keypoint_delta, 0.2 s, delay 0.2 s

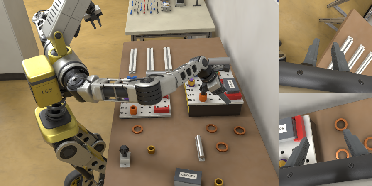R 325 806 997, 61 79 -1, -2 0 -100, 72. L -307 752 1673, 15 94 31, 92 -25 31, 26. Base. Camera 976, -4 61 79, 100 6 0

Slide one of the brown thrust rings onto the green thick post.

R551580447488508499489508499 L500500500
